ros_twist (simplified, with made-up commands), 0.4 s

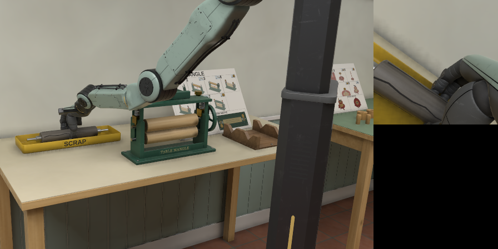R 799 -306 31, 21 -16 -97, 75 -60 26, 40, tips 19 26 148, 31 86 150, 8 86 149, -14 51 67. Base. Camera -170 1123 558, 31 -91 -27, -94 -33 5

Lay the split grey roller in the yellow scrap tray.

twist: {linear: {x: 0.001, y: -0.001, z: -0.007}, angular: {x: 0.00, y: 0.00, z: 0.00}}
gripper: {position: 0.043}
thumb: {thumb_x: -0.003, thumb_y: -0.032, thumb_z: 0.003}
index: {index_x: 0.001, index_y: 0.020, index_z: 0.003}
middle: {middle_x: 0.000, middle_y: 0.015, middle_z: 0.003}
ring: {ring_x: 0.000, ring_y: 0.000, ring_z: 0.000}
cmd_vel: {linear: {x: 0.000, y: 0.000}, angular: {z: 0.000}}
